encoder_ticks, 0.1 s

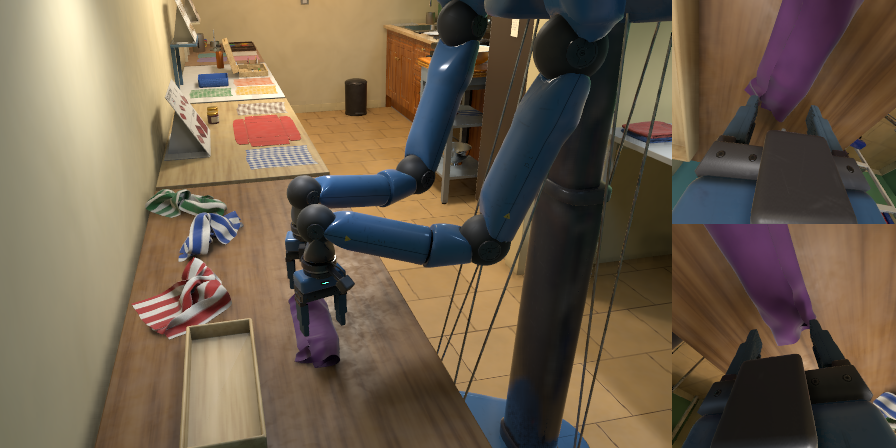R joints -23 14 87 0 -103 -54, 486 -48 872, -2 -2 -100, 97 -24 -2, 70. L joints -13 11 92 0 -104 -64, 488 120 871, -2 1 -100, -97 -23 2, 70. Torso joints 744. Base. Camera 647 1065 1540, -18 -89 -42, -98 21 -2
1790,2212,3043,2043,873,1438,70,1895,2174,3093,2043,861,1325,70,744,0,0,2048

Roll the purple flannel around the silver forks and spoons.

1783,2200,3058,2048,881,1355,70,1886,2160,3109,2042,867,1242,70,744,0,0,2048
